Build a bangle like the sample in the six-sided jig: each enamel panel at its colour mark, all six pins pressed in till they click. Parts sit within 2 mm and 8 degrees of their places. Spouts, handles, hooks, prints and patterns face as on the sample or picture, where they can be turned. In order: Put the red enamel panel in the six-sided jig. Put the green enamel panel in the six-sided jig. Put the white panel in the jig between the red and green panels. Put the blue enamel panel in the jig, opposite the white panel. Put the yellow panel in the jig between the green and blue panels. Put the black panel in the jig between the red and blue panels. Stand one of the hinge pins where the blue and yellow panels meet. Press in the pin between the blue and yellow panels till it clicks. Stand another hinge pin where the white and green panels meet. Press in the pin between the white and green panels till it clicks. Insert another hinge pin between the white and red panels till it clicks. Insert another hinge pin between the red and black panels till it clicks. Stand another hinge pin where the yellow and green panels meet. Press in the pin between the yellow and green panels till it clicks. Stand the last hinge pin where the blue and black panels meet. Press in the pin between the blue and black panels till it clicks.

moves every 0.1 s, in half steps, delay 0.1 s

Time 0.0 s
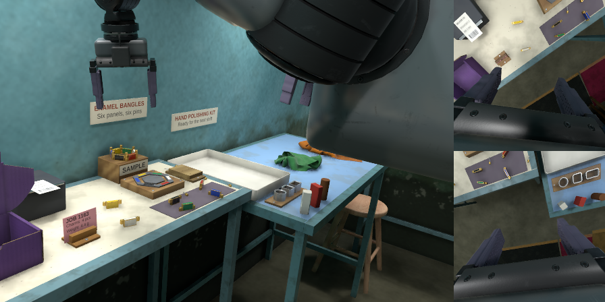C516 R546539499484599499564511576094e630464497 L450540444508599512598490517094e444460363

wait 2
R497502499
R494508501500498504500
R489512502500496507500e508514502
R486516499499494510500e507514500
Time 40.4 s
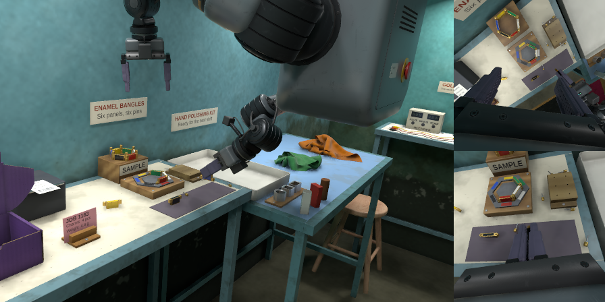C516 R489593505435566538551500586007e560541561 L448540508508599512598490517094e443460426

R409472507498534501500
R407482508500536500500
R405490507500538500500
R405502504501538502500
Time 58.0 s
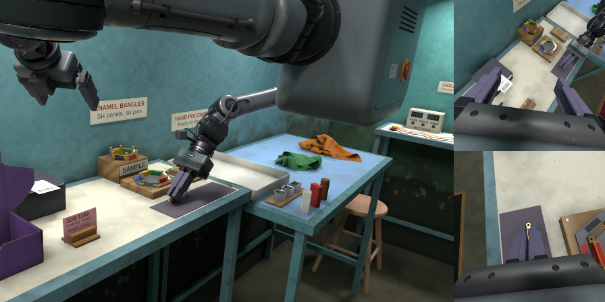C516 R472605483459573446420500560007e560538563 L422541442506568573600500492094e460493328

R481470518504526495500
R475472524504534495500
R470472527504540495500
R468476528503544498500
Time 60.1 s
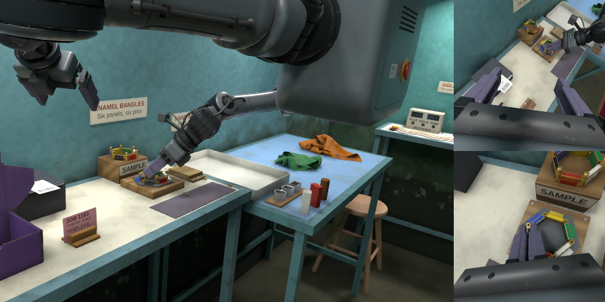C516 R451598503432573506509500600007e554543557 L422541442506568573600500492094e460493328

R501508502
R500508500
R500510500
R500510500
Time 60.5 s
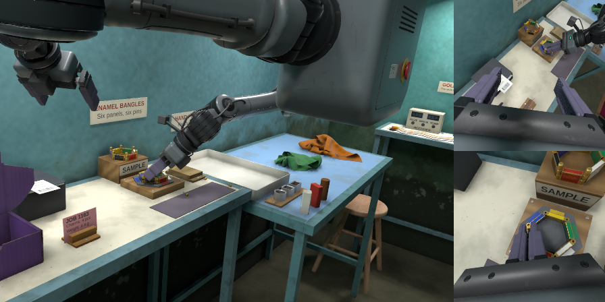C516 R451600503432573506509500600007e554543557 L422541442506568573600500492094e460493328

R500506500
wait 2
R500502500500500500510
R500502500500500500509
hold
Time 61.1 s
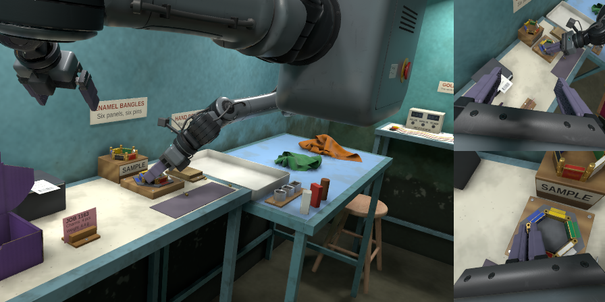C516 R451601502432573506509500600007e554543557 L422541442506568573600500492094e460493328

hold
hold
hold
R500496500 L505504504500498500500
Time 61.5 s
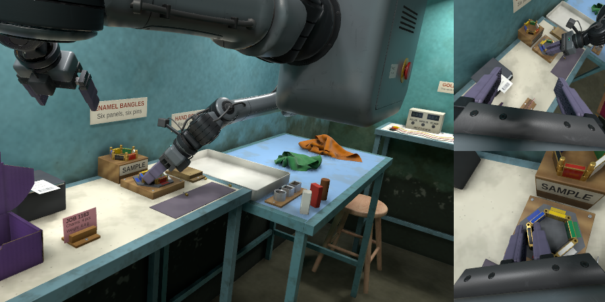C516 R451602502432573506509500600017e554544557 L422541442506568573600500492094e460493328

R500490500 L511510510500496500500
R502482503 L522520522497492499460
R506472506500498500500 L537532536497488499460
R517466513500494500518 L548542546497484499460
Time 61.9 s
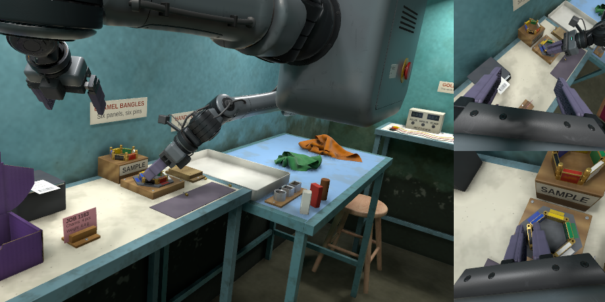C516 R452599503432573506508500600016e554543557 L425544446502569572600500497094e460493328

R532462523500492500500 L554550552497482499500
R547462537500488500500 L558554556497482499460
R563464549498482501500 L560556560497480499460
R576466558498480501500 L563558560497478499472e439490570
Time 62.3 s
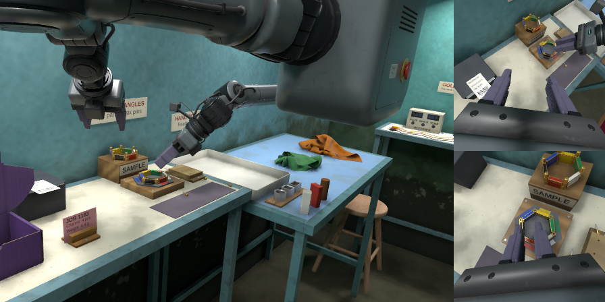C516 R460590509432573500500500600028e562539563 L438555457493571570599499511055e454492334

R580468562500480500500 L563560560497478499500e431494589
R579470560499478503500 L560560560497478499500e429502609
R579470560499478503500 L560560560498478501500
R580470562499478503500 L562560559498478501500
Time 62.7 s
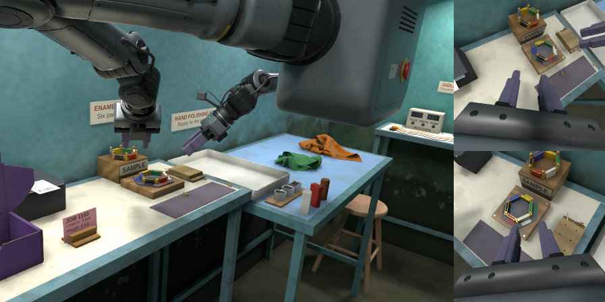C516 R477583522431572489484500599034e585527573 L451569471482572567596499527034e439491353

R580472562499478503500 L559562558498478501500
R579476560498478504500 L558562559498478501500
R577478557498480504500 L560562560501478502500
R569478555500482504500 L559560558501480502500
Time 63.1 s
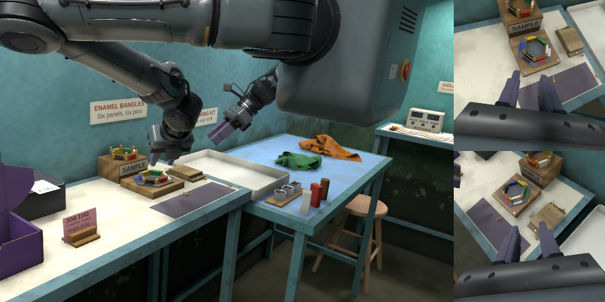C516 R495577536433570477468501595034e609512574 L465582484471573562590500543034e430500386

R562482547499484503500 L555558554501482502500
R547486537499488503500 L549552548501482502500e543602593
R530492524499492503500 L542546540500484500500
R516496511498494501500 L531536528500488500500
